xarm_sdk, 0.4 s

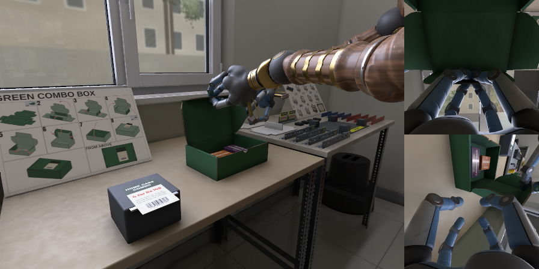R 684 -138 899, 6 80 -60, 70 39 60, 60, tips 0 -40 179, 39 1 179, 0 40 179, -40 0 179. L 649 66 994, 95 1 -32, -23 70 -67, 4, tips 0 10 177, 11 0 178, -1 -14 177, -12 -2 178. Base. Camera 57 583 1067, 76 -59 -26, -62 -79 -1
right.set_servo_cartesian([684.1, -137.8, 898.8, 134.9, -32.6, 147.6])
right.set_gripper_position(261)
right.move_thumb(0.0, -39.8, 179.2)
right.move_index(39.4, 0.6, 178.7)
right.move_middle(0.0, 39.7, 179.0)
right.move_ring(-39.9, -0.3, 178.6)
left.set_servo_cartesian([648.9, 65.7, 993.8, -115.3, 42.2, -106.7])
left.set_gripper_position(19)
left.move_thumb(0.0, 10.3, 177.1)
left.move_index(11.1, 0.0, 177.8)
left.move_middle(-1.0, -13.6, 177.4)
left.move_ring(-11.8, -2.4, 178.4)
base.move(0.0, 0.0, 0.0)

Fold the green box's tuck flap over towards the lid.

right.set_servo_cartesian([684.5, -137.7, 898.5, 134.9, -32.6, 147.6])
right.set_gripper_position(262)
right.move_index(39.5, 0.5, 178.7)
right.move_middle(0.2, 40.5, 178.7)
right.move_ring(-40.0, -0.2, 178.6)
left.set_servo_cartesian([662.5, 67.1, 969.3, -99.4, 45.0, -95.7])
left.set_gripper_position(0)
left.move_thumb(0.0, 2.0, 171.9)
left.move_index(-3.7, 0.1, 168.8)
left.move_middle(2.9, -1.7, 170.4)
left.move_ring(4.2, 5.5, 169.4)
base.move(0.0, -0.1, 0.0)
